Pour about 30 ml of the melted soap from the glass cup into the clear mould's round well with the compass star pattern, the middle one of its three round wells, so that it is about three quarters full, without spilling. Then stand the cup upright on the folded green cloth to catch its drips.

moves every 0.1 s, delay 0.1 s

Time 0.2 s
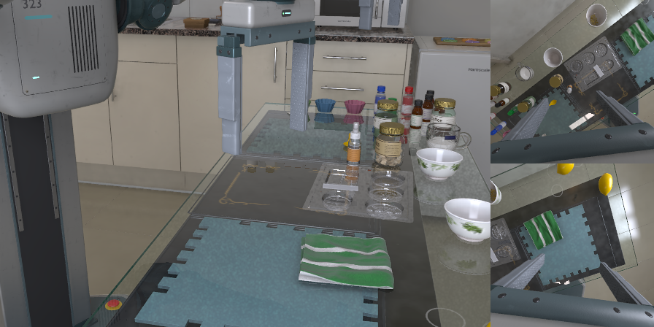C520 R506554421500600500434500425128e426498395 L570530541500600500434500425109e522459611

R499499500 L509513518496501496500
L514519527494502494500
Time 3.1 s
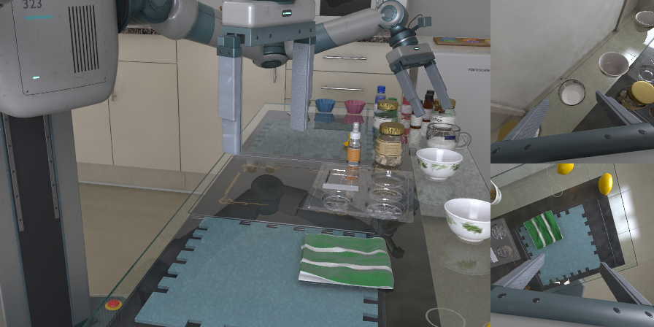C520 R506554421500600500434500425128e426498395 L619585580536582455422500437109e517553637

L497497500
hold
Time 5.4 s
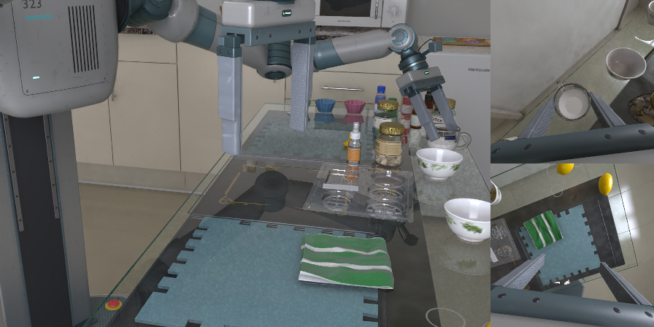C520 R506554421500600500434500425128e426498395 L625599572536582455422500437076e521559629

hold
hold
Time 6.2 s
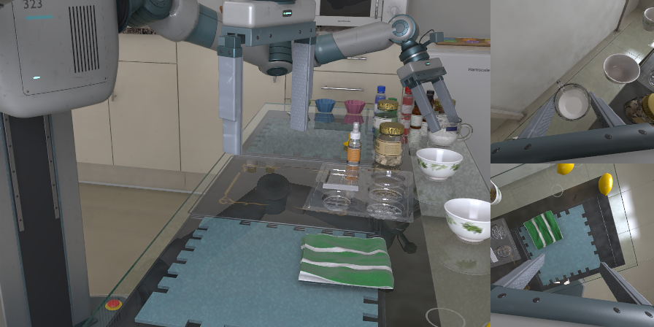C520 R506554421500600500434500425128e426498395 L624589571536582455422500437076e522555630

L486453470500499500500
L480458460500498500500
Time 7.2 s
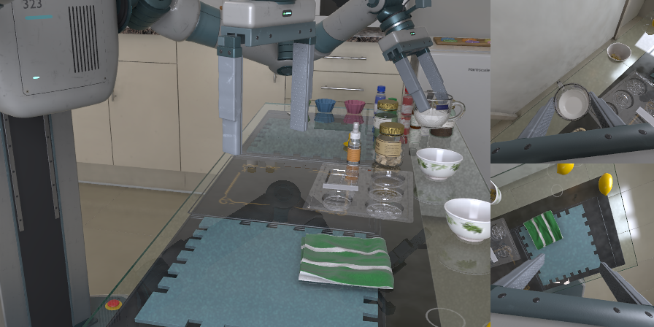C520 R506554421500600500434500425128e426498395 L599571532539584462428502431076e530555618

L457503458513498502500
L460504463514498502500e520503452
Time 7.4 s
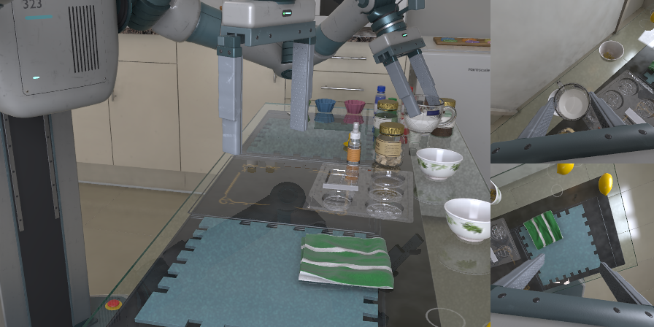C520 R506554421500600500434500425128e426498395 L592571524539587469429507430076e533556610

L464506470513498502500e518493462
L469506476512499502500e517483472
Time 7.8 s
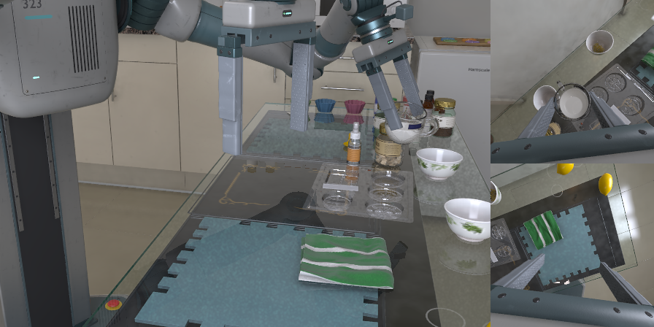C520 R506554421500600500434500425128e426498395 L582574516538591482430516431076e538554601

L488503493503500501500e505491493
Le503495496
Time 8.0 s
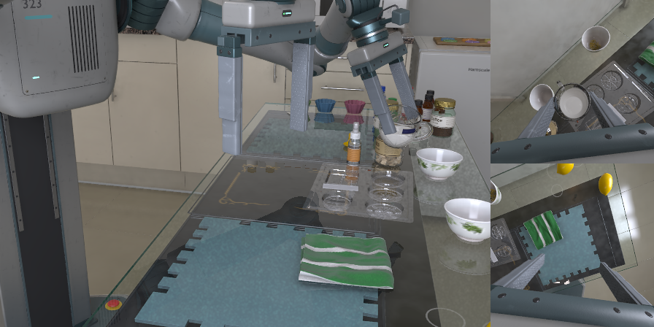C520 R506554421500600500434500425128e426498395 L579575514537592486430518431076e540551599

hold
hold
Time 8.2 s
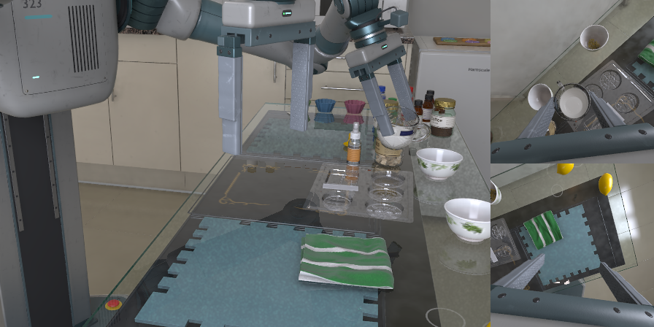C520 R506554421500600500434500425128e426498395 L578576513537592486430518431076e540550598

hold
L491504496503500500500e503498492
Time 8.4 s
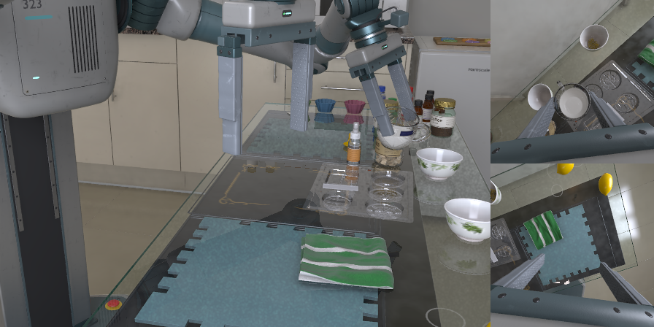C520 R506554421500600500434500425128e426498395 L578576513537592486430518431076e540550598

L483513492506500500500e505496487
L479527490509500501500e506494485
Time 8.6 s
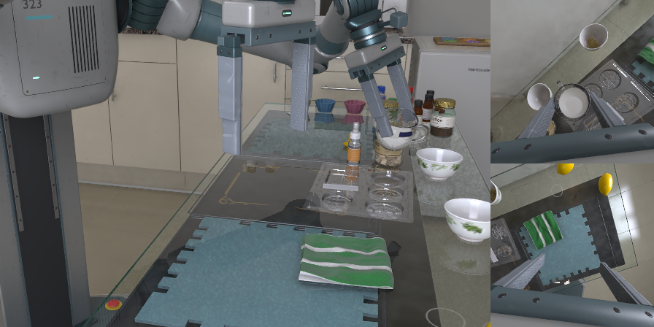C520 R506554422500600500434500425128e426498395 L576578512537592489430520432076e541549597

L481536492511500502500e506493485
L487532497515500503500e509488478
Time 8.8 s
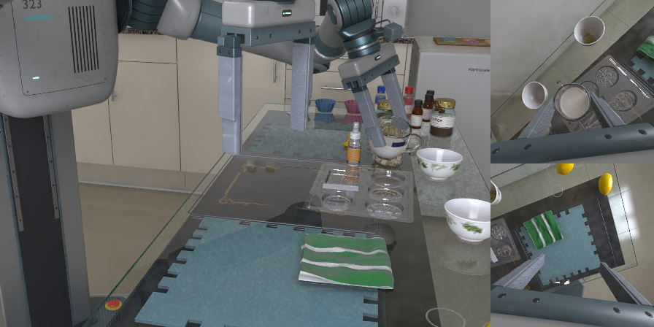C520 R506554421500600500434500425128e426498395 L573582511536593493430523433076e541549595

L493523500519500503500e512482469
L497514501522500504500e514477461
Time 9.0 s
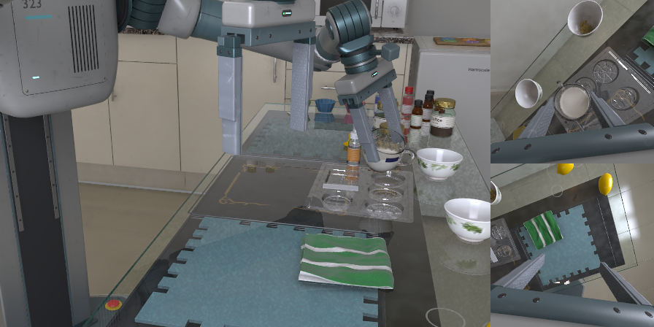C520 R506554422500600500434500425128e426498395 L571589511534594505429529436076e544545590

L498510500523500504500e513476457
L499507500521500503500e510478459
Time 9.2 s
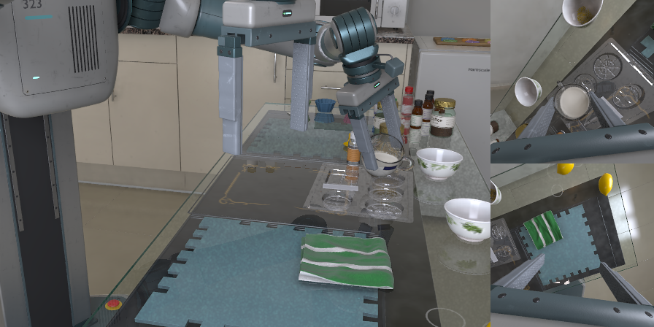C520 R506554421500600500434500425128e426498395 L571591511532593515428534439076e545543586

L499504500518500502500e507482463
L499503500515500502500e505485467
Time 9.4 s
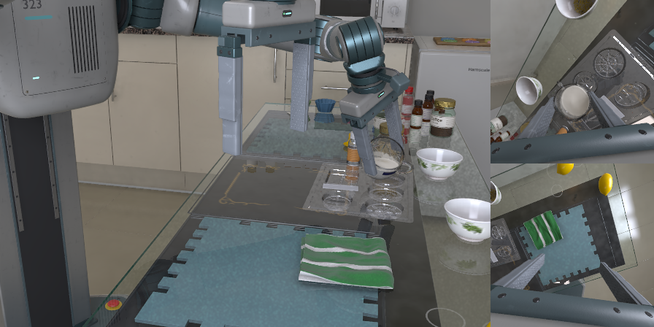C520 R506554421500600500434500425128e426498395 L571593511531591529428542445076e547538576

L498502500513500502500
L499500499510500502500e502491477
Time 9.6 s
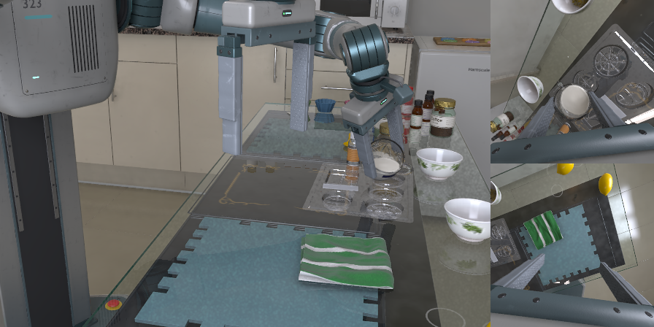C520 R506554421500600500434500425128e426498395 L571594511529588536427545449076e548536571

L499499499509500501500e502489479
L499499499507500501500
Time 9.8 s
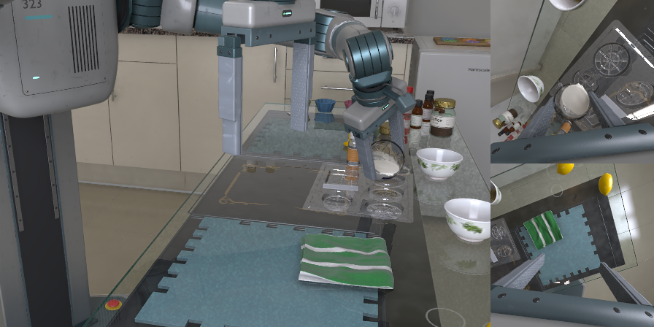C520 R506554421500600500434500425128e426498395 L571594511529587540427547451076e548535570

L498498499507500501500e501490484
L498498499506500501500
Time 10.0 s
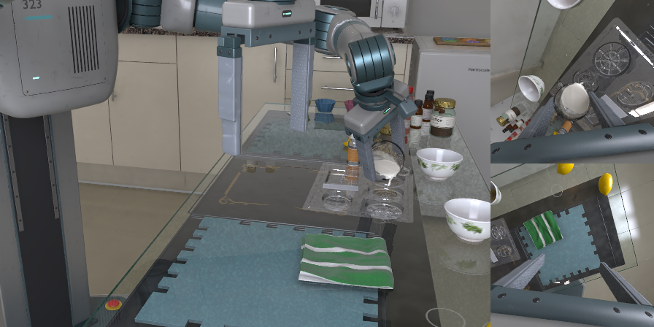C520 R506554421500600500434500425128e426498395 L571594510528585544426549453076e548532565

L499498499505500500500e501489485
L499499500504500500500e501490486
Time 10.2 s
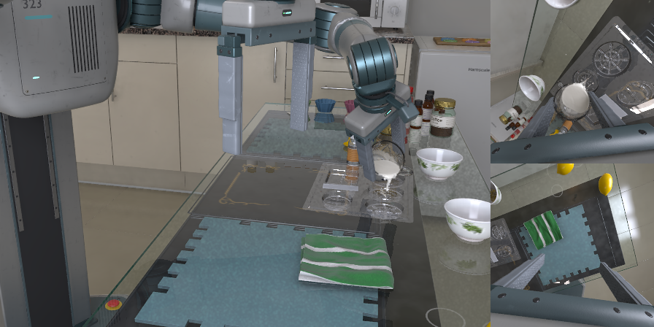C520 R506554421500600500434500425128e426498395 L571594510528584547426550455076e548531563

L499498500504500500500e500492489
L498498499504500501500e500493487
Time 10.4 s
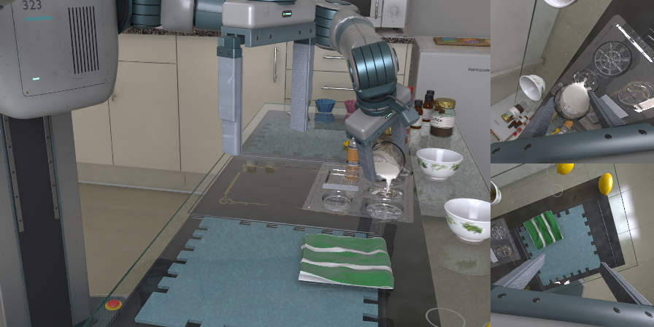C520 R506554421500600500434500425128e426498395 L571595510528583549426551456076e548530562

L498498499504500501500e500491486
L498498499504500500500e500491486
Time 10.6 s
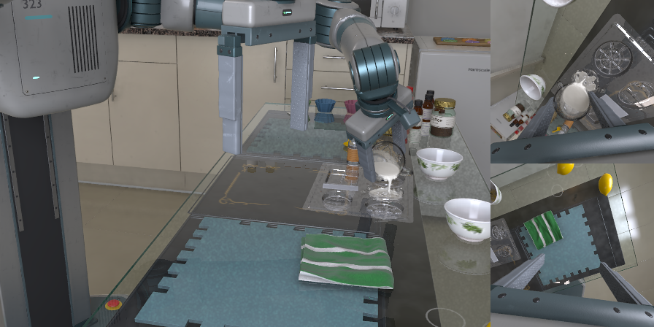C520 R506554422500600500434500425128e426498395 L571594510527582551426551457076e548528561

L499497499504500500500e499493489
Le499494490
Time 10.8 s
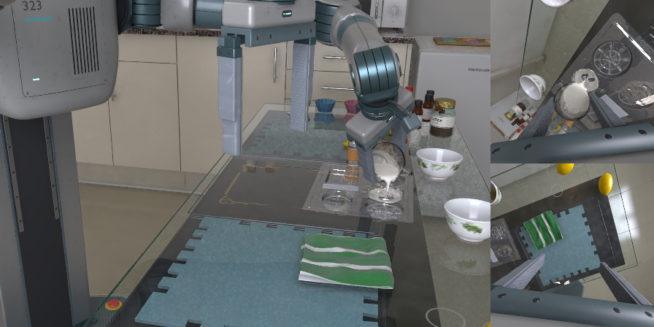C520 R506554421500600500434500425128e426498395 L571595510527581553426552458076e548527559

L499498500503500500500e499494491
Le500492491
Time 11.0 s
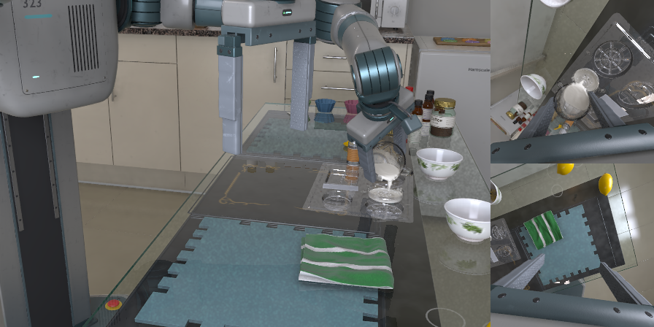C520 R506554422500600500434500425128e426497395 L571594510527580554426553459076e548525557

L499498500502500500500e499491490
L499498499502500500500e499492492
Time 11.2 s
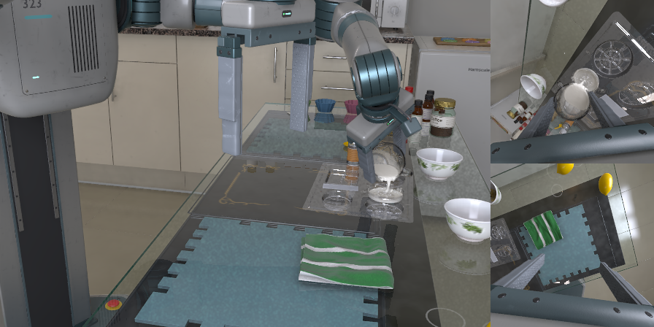C520 R506554421500600500434500425128e426498395 L571595510527579555426553460076e548523556

Le499491492
L498499500
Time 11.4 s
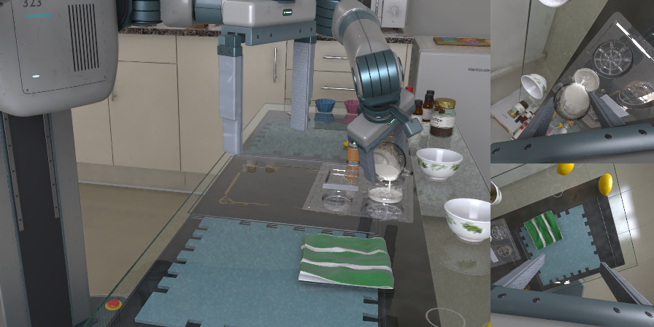C520 R506553421500600500434500425128e426497395 L571595510527579556425554460076e548522555

L499498500500500500500
L498497500496500500500e501491505
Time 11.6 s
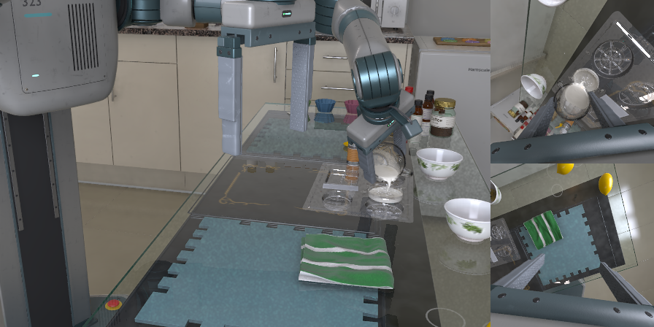C520 R506554421500600500434500425128e426497395 L571595510527578556426554460076e548521555

L498497502491500499500e503486515
L498496503486500498500e502481526
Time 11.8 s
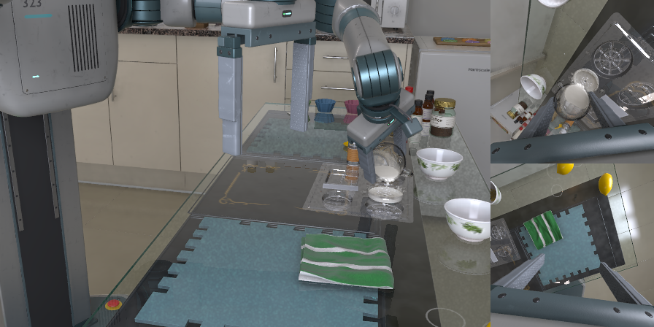C520 R506554421500600500434500425128e426498395 L571595510527581552426552458076e549519557

L498495503483500497500e502485533
L498494502482500497500e501491538
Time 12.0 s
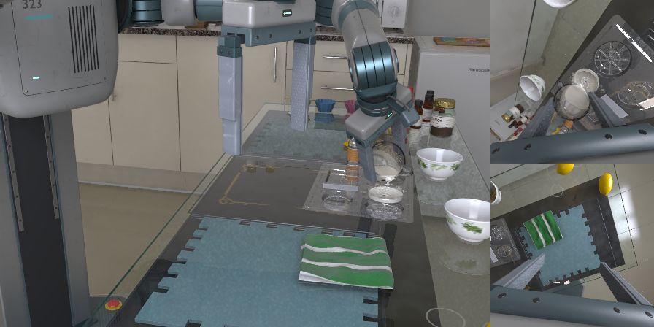C520 R506553421500600500434500425128e426498395 L571594510528585544426549453076e549515563

L498493501481500497500e499496541
L499491500481500497500e498497543
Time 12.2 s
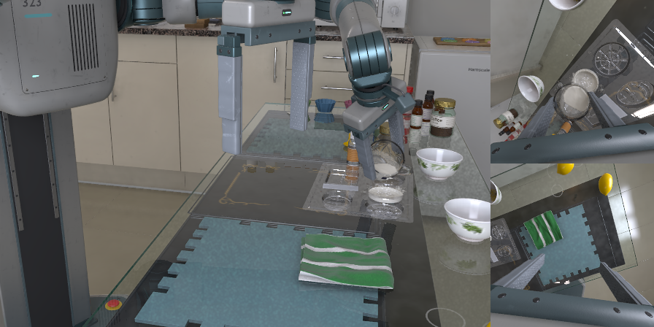C520 R506554422500600500434500425128e426498395 L571593511530589534427544448076e549514571

L498490500481500497500e497502541
L498488500481500497500e495505542
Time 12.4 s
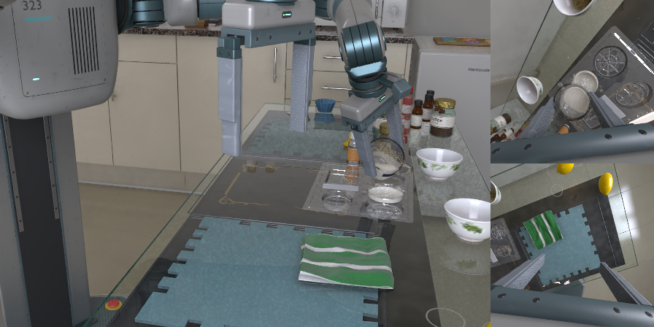C520 R506554421500600500434500425128e426498395 L571592511531592523428539443076e549514579

L498488500481500496500
L499489500481500496500
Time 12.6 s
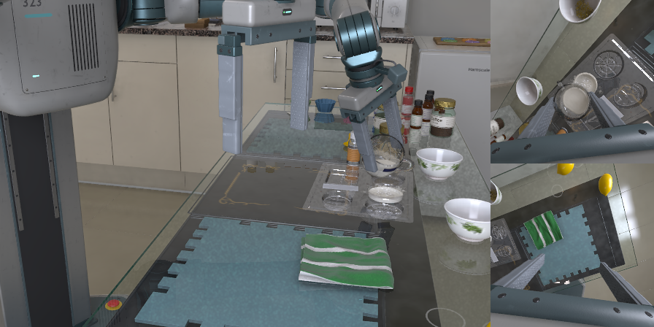C520 R506554422500600500434500425128e426498395 L571591511533594512428533439076e548515587

L500487499482500497500
L499490500488500498500
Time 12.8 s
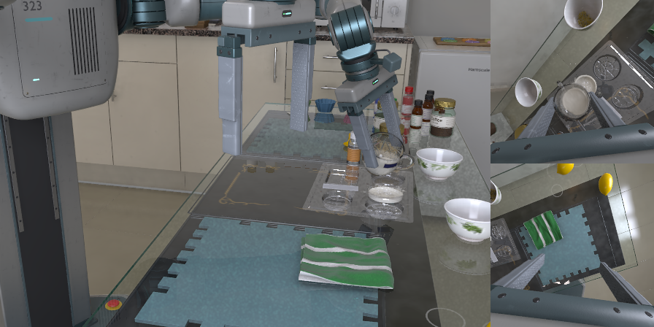C520 R506554422500600500434500425128e426498395 L571589510535594502429528435076e546516594

hold
hold
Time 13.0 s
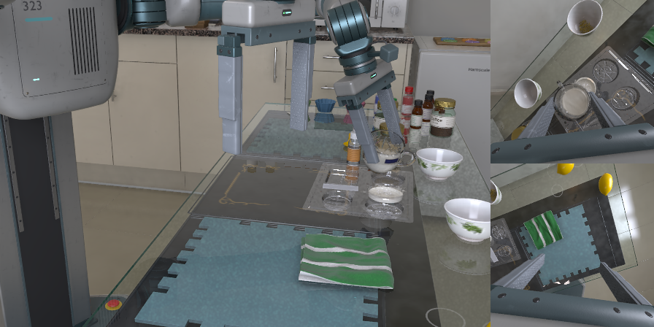C520 R506553422500600500434500425128e426498395 L571588511535593497429525434076e546516597

L499498499
hold
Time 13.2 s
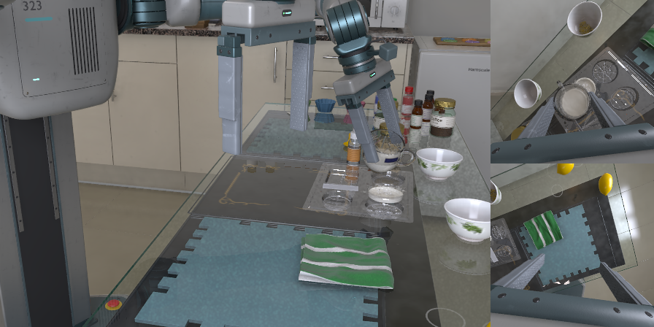C520 R506554421500600500434500425128e426498395 L571588511536593497429525434076e546516597

hold
hold
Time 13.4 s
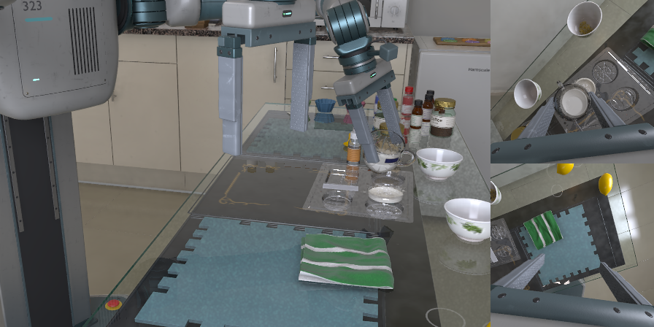C520 R506554421500600500434500425128e426498395 L571588510536593497429525434076e546516597

hold
hold
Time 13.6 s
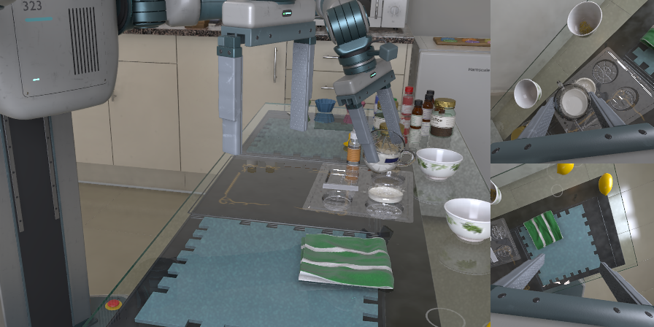C520 R506554422500600500434500425128e426498395 L571588511536593497429525434076e546516597

hold
hold
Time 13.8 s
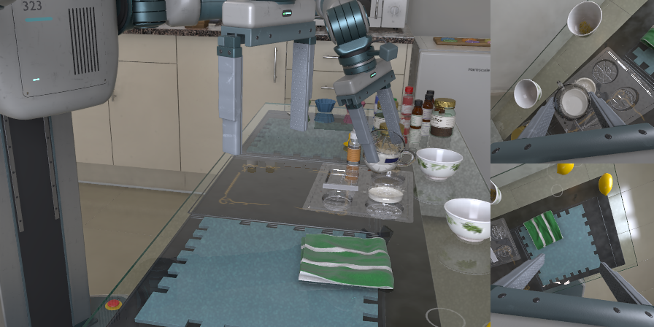C520 R506554421500600500434500425128e426498395 L571588511536593497429525434076e546516597

hold
hold
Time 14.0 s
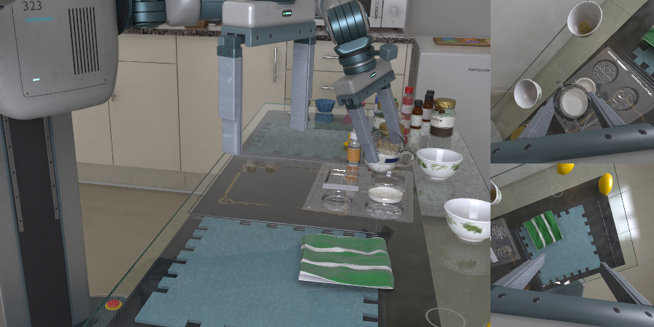C520 R506554421500600500434500425128e426498395 L571588511536593497429525434076e546516597

hold
hold
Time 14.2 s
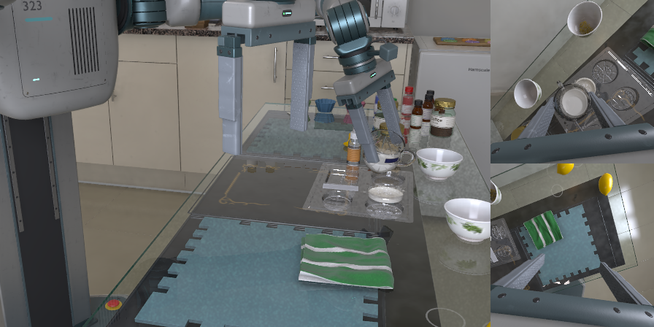C520 R506554421500600500434500425128e426498395 L571588511536593497429525434076e546516597

hold
hold
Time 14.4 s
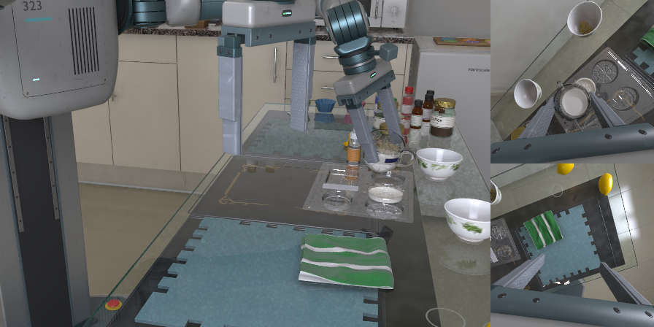C520 R506554421500600500434500425128e426498395 L571588511536593497429525434076e546516597

R489499490 L496491494497500499500
R480499479 L494486487494500499500
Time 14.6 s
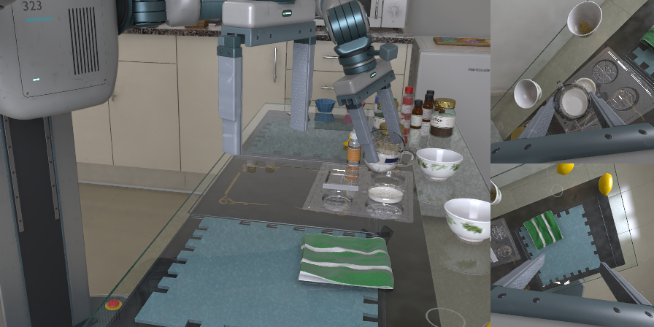C520 R506554421500600500434500425128e425498395 L571587510536593496429524434076e546516597

R472499469 L490483476490500498500
R468499465 L486485466486500498500
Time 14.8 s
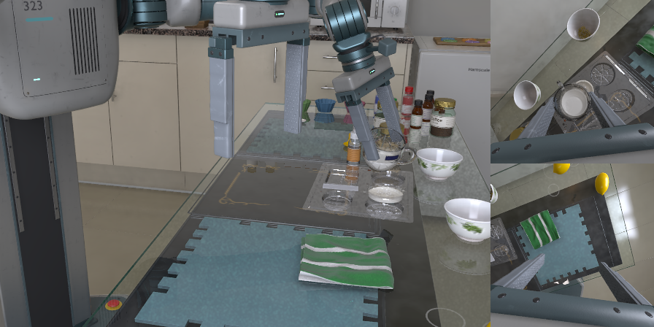C520 R501554416500600500434500425128e420499391 L570585507536593491429521432076e546516597

R469499466 L483489458482500497500
R473499470 L482491453479500496500
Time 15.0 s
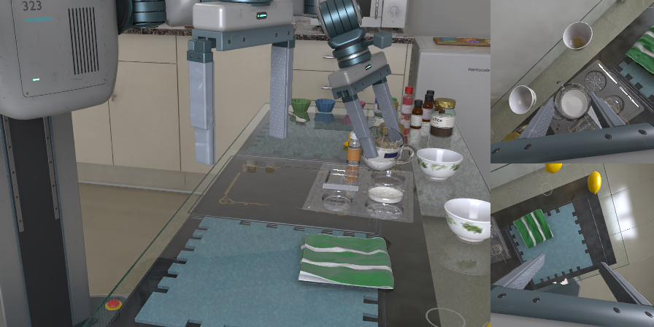C520 R496554410500600500434500425128e415499388 L567583500538591483430516430076e546517597

R479499477 L480493448478500496500e502509489
R484499483 L478494443480501497500
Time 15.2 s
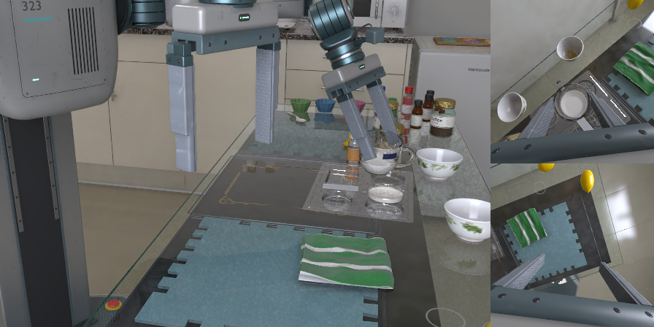C520 R492554405500600500434500425128e410500385 L564582491540587471430508429076e546518595

R490499490 L475495440486501498500
L473498438
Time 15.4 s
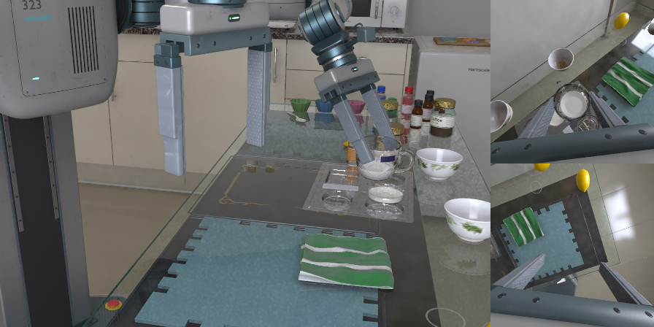C520 R490554403500600500434500425128e408500384 L560581481541583462430502429076e547520590

R497499498 L473500437
R498499499 L473502438e505505429
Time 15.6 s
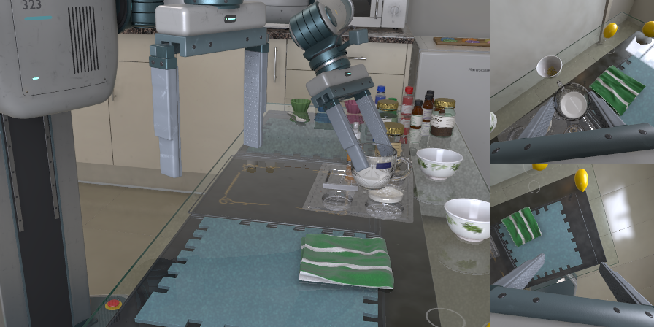C520 R490554403500600500434500425128e408500384 L557581473541582460430501429076e548521585

L473504439e502503431
L472507440e498507433
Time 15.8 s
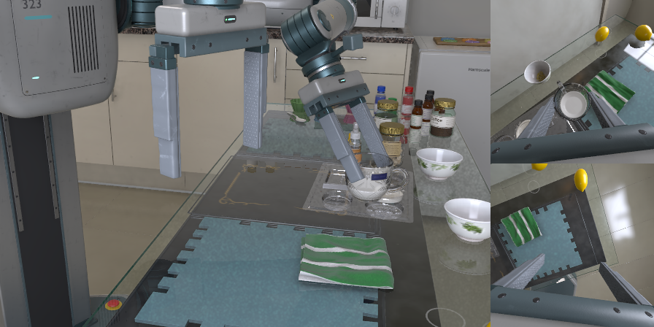C520 R490553403500600500434500425128e408499384 L551582459541582460430500429076e549522567

L474513446e495510439
L478516452e492513445
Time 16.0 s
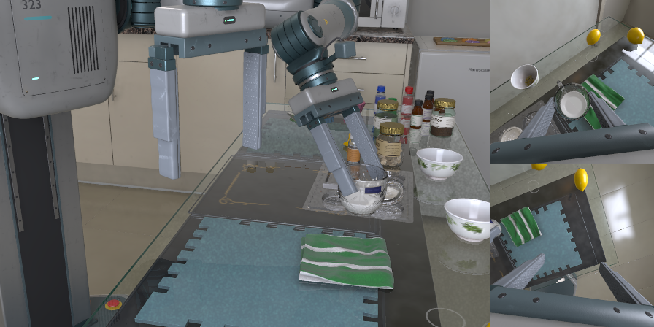C520 R490554403500600500434500425128e408500384 L546584449541582461430501429076e548523555

L483522464e492516459
L488525474e493520472
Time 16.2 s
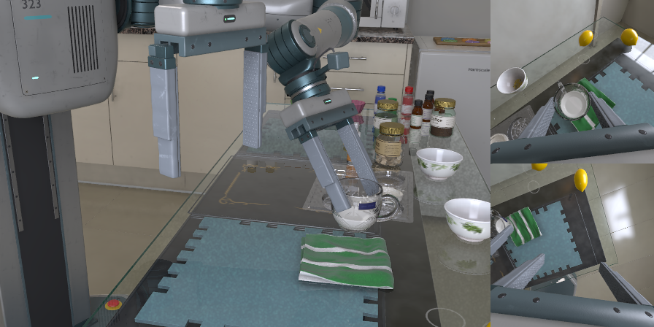C520 R489554402500600500434500425128e408500384 L543588442541582461430501429076e547525547

L493524485e495518484
L496521493e496515490
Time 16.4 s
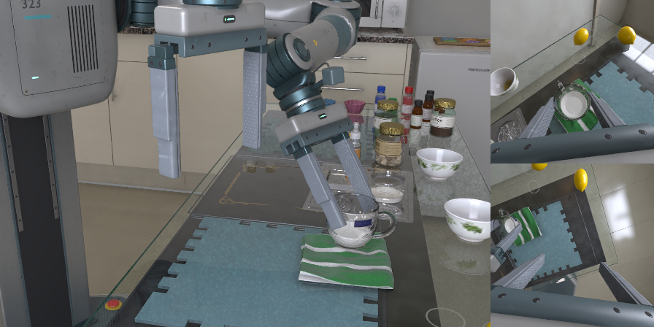C520 R490554402500600500434500425128e408500384 L542593439541582460430501429076e545529544

L498514498e498510496
L498509500e499505498
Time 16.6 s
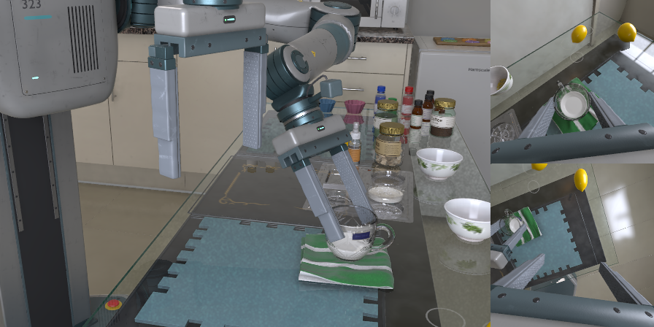C520 R490554403500600500434500425128e408500384 L541596438541582460430500429076e545531543

R499499501 L499504500
hold
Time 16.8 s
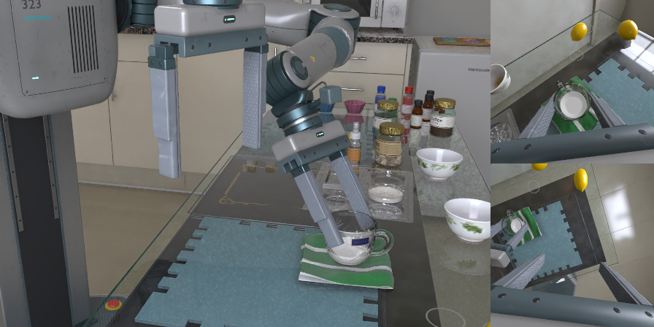C520 R490554403500600500434500425128e408500384 L541598438541582460430500429076e545531543

hold
L499499501
